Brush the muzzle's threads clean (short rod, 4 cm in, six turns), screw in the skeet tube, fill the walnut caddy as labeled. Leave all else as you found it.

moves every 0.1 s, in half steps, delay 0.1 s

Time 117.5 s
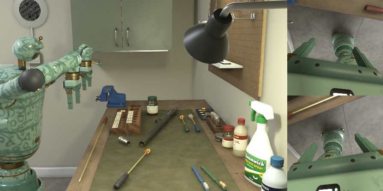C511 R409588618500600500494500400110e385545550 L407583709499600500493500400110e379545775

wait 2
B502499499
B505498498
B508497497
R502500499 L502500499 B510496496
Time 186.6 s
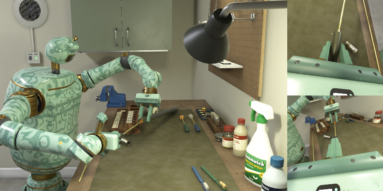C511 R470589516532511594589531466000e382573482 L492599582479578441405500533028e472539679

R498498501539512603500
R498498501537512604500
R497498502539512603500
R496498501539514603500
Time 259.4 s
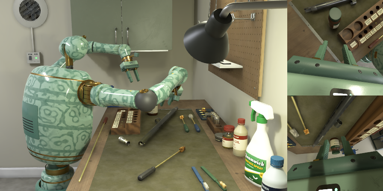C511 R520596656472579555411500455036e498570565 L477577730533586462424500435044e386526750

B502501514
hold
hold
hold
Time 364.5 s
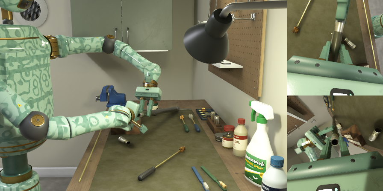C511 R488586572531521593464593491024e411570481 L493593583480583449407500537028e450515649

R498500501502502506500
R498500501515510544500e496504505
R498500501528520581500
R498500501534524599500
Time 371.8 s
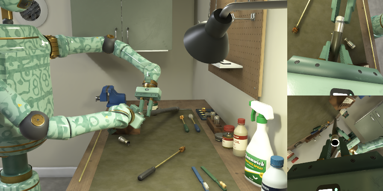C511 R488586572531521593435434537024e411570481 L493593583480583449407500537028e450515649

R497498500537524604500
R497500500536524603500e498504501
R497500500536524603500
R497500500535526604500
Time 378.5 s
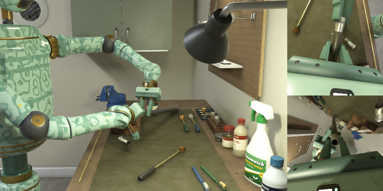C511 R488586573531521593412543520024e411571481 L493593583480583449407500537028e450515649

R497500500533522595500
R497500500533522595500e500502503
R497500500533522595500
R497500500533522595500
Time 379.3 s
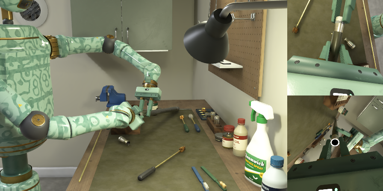C511 R488586573531521593453419534024e411570481 L493593583479583449407500537028e450515649

R497500500533524595500
R497500500533522595500
R496500501534522597500
R496498501533522595500
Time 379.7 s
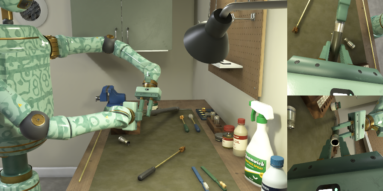C511 R489586573531520593532406510024e411570481 L493593583479583449407500537028e450515649

R496498501533522595500e500500500
R497498500534522597500
R497500500533522598500
R497500500534522597500
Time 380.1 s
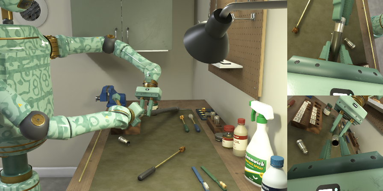C511 R488586573531520593581443485024e411570480 L493593583480583449407500537028e450515649

R497500500533522595500
R497500500534520597504
R497498500526516575500
R497498500512508536500
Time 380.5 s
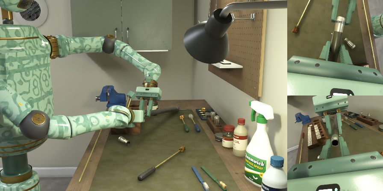C511 R488586573531521593593512466025e412569480 L493593583479583449407500537028e450515649

hold
hold
hold
hold
R497498500501498502519
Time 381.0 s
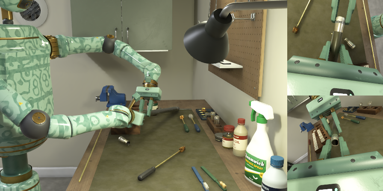C511 R488586573531522593591522464027e412569480 L493593583480583449407500537028e450515649

hold
hold
hold
R496496491
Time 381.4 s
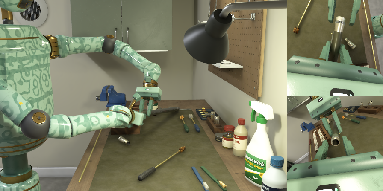C511 R488586573530521593591523465043e412569480 L493593583480583449407500537028e450515649

R488492474
R479486448 L497506500500504497500
R471482424e468510429 L496524495505504496500
R474482432 L495542494509504496500
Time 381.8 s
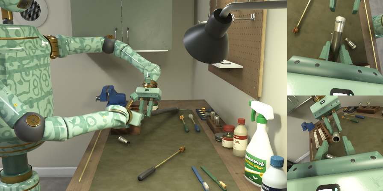C511 R484584560531522593591522465043e408570469 L493597583481585451407501537028e450516648

R487490465 L495556494511504494500
L496564495512504493500
L498568497512504493500
L498564497512504493500
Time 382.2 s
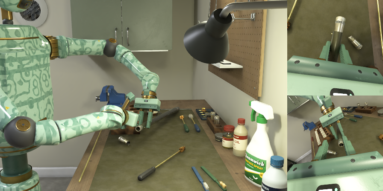C511 R483583558530521593591523465043e406570465 L493610581484589458407501537028e453521643

R497498500 L496560498511504494500
L497548500509504496500
L498532501508504497500
L498516501
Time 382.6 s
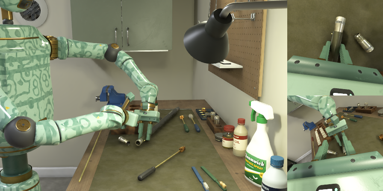C511 R483583558530521593591523465043e406570465 L492622581487593465407500537028e456526638

hold
L498500501500500500516
hold
hold
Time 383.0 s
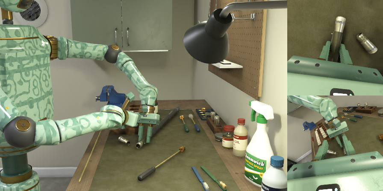C511 R483583558530521593591523465043e406570465 L492623581487593465407501536044e456527637

hold
hold
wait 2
R500470500 L500490503
R500440500 L501476504
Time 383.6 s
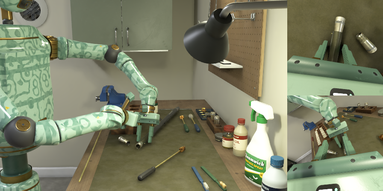C511 R483579558530521593591523465043e407569465 L492621581487593465407500537044e456526637

R500416497 L502462506
R500400497 L500450510
R500394500 L500426517500498503500e485466536
R498392501502500499500 L499404528495496506500e479456545
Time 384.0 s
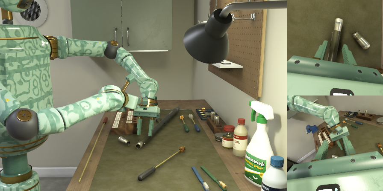C511 R483561557530522593591523465043e412560459 L493611583486593465407500536044e454520642

R498392501 L494394539491492512500e469456555
R498394501 L487394547489488516500e463460557
R500396500 L482396553489488516500e458464558
R500396503 L480400557491492512500
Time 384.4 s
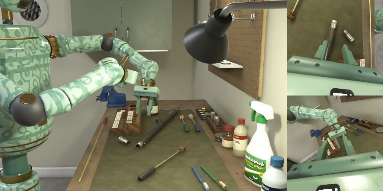C511 R483538557530521593591523465043e418548456 L491588593482589457405494529044e446511655

R500410503 L478404561498500501500e449476555
R498428501 L476404565507508492500e443476554
R498460501500502500500 L472406566512512489500
R497482500 L470406564512514486500
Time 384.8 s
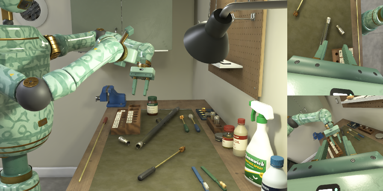C511 R483523558531522593591523465043e422539456 L485565609485591462406498533044e433505666

L468424554508510491500
L473440540505504496500
L484464522
L493486508
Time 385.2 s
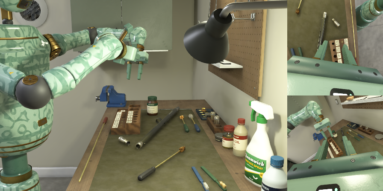C511 R483523558531521593591522465043e422539456 L481554616487593465407501536044e425505672

hold
hold
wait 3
R501500502
hold
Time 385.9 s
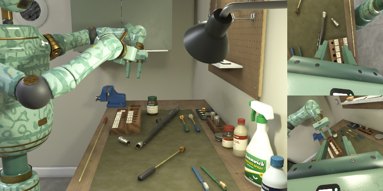C511 R483523558531521593591522465043e422539456 L481554616487593465407500536044e425504672

R498498501
hold
hold
B500500503
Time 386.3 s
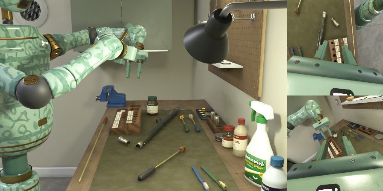C511 R483523558531521593591522465043e422539456 L480554616487593465407500536044e425504672

B501499510
B503497522
B505496534
L500500500 B507495544
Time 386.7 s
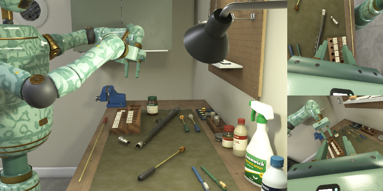C511 R483523566524521595593522472043e428539459 L476554624489593464404500529044e418504675

B508494552
B509493562
B510493569
B511492573
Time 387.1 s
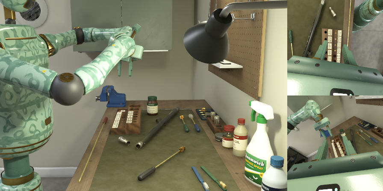C511 R482523582508521597597522487043e447539469 L466554638495593463401500513044e398504679

B512492577
B512491579
B511492577
B511492577
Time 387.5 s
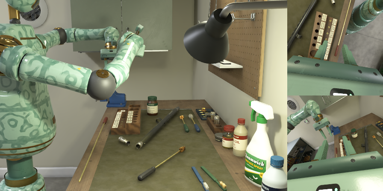C511 R474523608482521596597522513043e467539487 L444554658505593463401500486044e371504680

B511492571
B510492566
B509494560
B507495552
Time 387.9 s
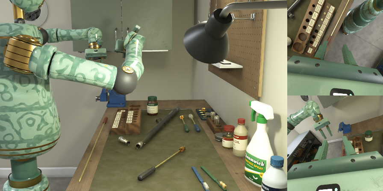C511 R464523625464521591592522531043e482539506 L425554668512593465405500468044e348504676

B506495541
B504496531
B503498519
hold
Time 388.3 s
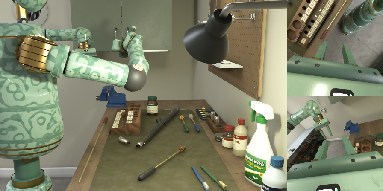C511 R459523632457521588589522539043e487539516 L416554671515593466408500460044e338504672

hold
hold
hold
hold
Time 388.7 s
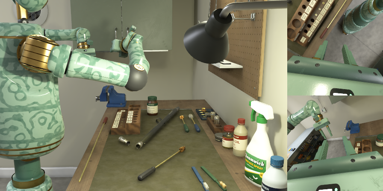C511 R459523632457521588590522539043e487539516 L417554671515593466408500460044e338504672

R500506500 L500504500e501512502
R500514500e503516500 L500514500e500528503
R500524500e504526502 L500526500e501542504
R500534500e506536501 L500534500e501550504
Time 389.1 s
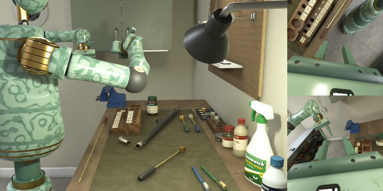C511 R459527632457521588590523538043e487543516 L417559671515593466408500460044e338510672

R500542500e506546501 L500542500e501556504
R500550500e506552501 L499550498e501560504
R500552500e506552501 L500552500e501560504
R500548500e506550501 L500548500e502556503
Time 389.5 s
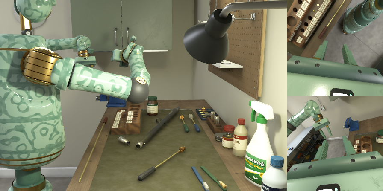C511 R460538632457521588590522538043e489553516 L417570671515593466408500460044e338522673

R500540500e507544502 L499540498e502550503
R499538498e507544502 L499538498e502548503
R499538498e508542501 L500538500e502546503
R500538500498500501500e510542503 L500538500e502546503
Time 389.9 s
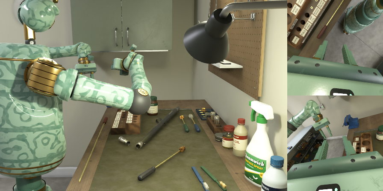C511 R460547632457521588590523538043e490563517 L417578671515593466408500460044e338533674

R500538500e508546504 L500538500e502548503
R499542498e508550504 L499542498498500501500e502550503
R500540500e510548503 L499540498e502548503
R500540500e510548503 L499540498e502548503
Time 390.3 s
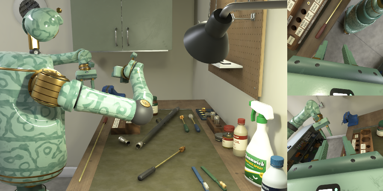C511 R460556632457522588589523538043e492573518 L417587671515593465408500460044e338544675

R499540498e508550504 L499542498e501548504
R499540498e508550504 L500540500e501548504
R499542498e508550504 L500540500e502548503
R500538500e509548506 L499538498e501544504
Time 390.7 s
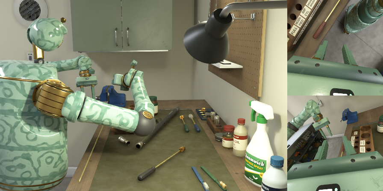C511 R460564632457522588589523538043e494584519 L417595671515593465408500460044e338554676

R500538500e509550506 L499538498e500544503
R497538500e508552507 L499538498e500546503
R497538500e508552507 L499538498e500544503
R497536500e507552510 L499536498e500542503
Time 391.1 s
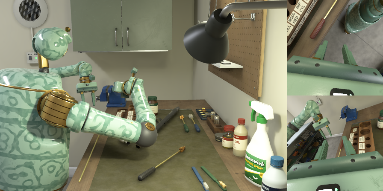C511 R460573632457522588589523538043e495595520 L417604671514593465408499460044e338564676

R499534498e507554510 L499534498502500499500e500544503
R499528498e507550512 L499528498e501542502
R496518498502500499500e505542514 L499518498e502532503
Re498526511 Le501516502
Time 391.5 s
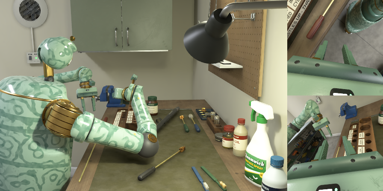C511 R460579632457521588589523538043e497605523 L417610671515593466408500460044e338572677

hold
hold
R499502498
L500502500
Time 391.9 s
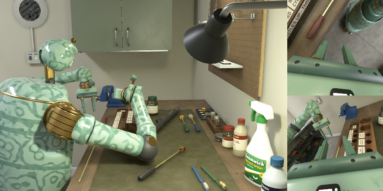C511 R459579631457521588590522539043e496607524 L417610671515593466408500460044e338573677

R500500500 L499500498500500500497
R512484509 L506486485501498502500
R528460521499500498500 L519468466
R555442524496502495500 L538464440503498500500
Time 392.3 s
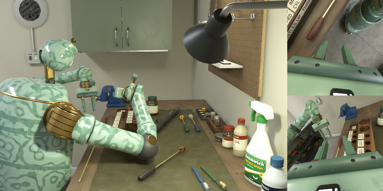C511 R462575634457522588590522538043e497603526 L419607668515593467409500460041e340573677

R577432520494502492500 L548468414504496502500
R580430488490504487500 L555476402504494502500
R570432450488506484500 L558482400504494502500
R552438419486506481500 L559486399507494502500
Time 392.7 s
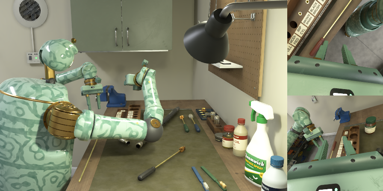C511 R478561632462531587592516535043e502586525 L430602649514595471410500456041e356575682

R535448399485506476500 L558490400507492502500e615498504
R519456389485508476500 L558492400505492504500
R508462387486506481500 L559494402505492504500
R501466387489504488500 L559498402507490502500
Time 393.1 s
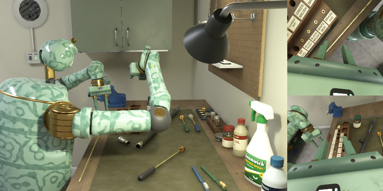C511 R484551610473546585596504529043e507573509 L443600627513596477413500451041e383574681

R496466384 L558500400507488502500
R489468384504498505500 L556500401505488504500
R481468384510494513500 L559502402505490504500
R479470384511492519500 L561506400504492502500
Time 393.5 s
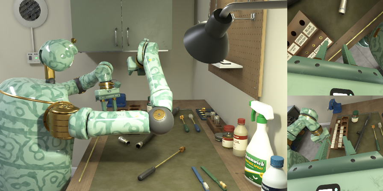C511 R483543585471544585595506529043e507573489 L456600606511598483417500444041e410571671

R478470387515492524500 L559510402504492502500
R475470386517492522500 L551516415503494500500
R473472383515492521500 L542520432503496500500
R471474387513494518500e464534425 L525516459
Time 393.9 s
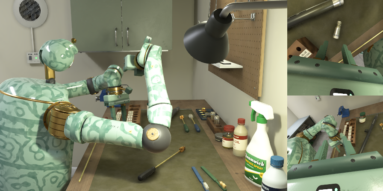C511 R479536556461527588592518535043e502581471 L468604586510599487420500440041e428571656

R471476387508494514500e462528431 L511508484
R472480399504494509500
R477482415504496505500 L498500501
R483490448
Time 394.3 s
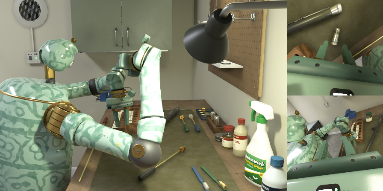C511 R474532537457521588590522538043e494585457 L469604585510599486420500440041e429571654

R493498480
hold
hold
L501532494
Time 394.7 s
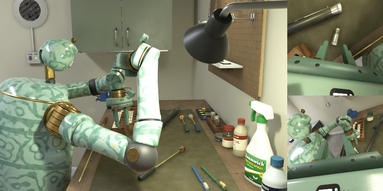C511 R474532535457521588590522539043e493586456 L469605586510599486420500440041e429571654

L504566489
L506576488
L504566489
L502546493
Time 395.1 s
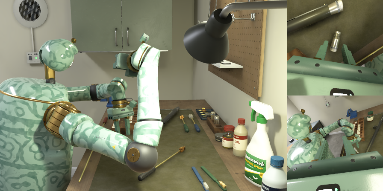C511 R474532535457521588589522539043e493586456 L470619583510599486420500440041e430580653

L502530496
L500518497
L499510498
L499504498
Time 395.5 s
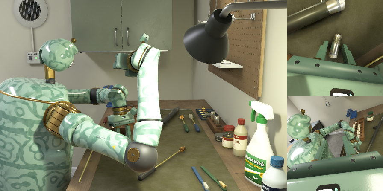C511 R474532535457521588589522539043e493586456 L470624583510598486420500440041e430583652

L500502500500500500460
hold
hold
R500498500
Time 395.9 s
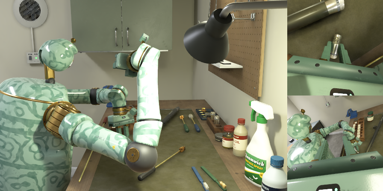C511 R474532535457521588589522539043e493586456 L470624583510599486420500440023e430584652

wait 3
L500490500
L500476500500502500500
L494454492500516500500
L487440482502530499500
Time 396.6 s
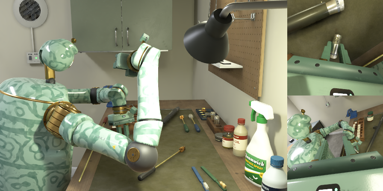C511 R474532535457521588589522539043e493585456 L470620583510599486419500441023e430580652

L479444471500546497500
L471460461499558498500
L468486454500564500500
L471510451501562502500
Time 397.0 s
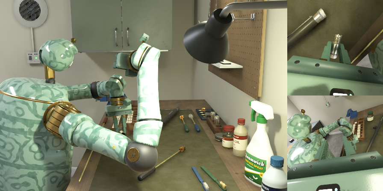C511 R474532535457521588589522539043e493585456 L466610576506598483403501475023e433573648

L480540463500548503500
L489562481500530503500
L495556494498516501500
L497536500
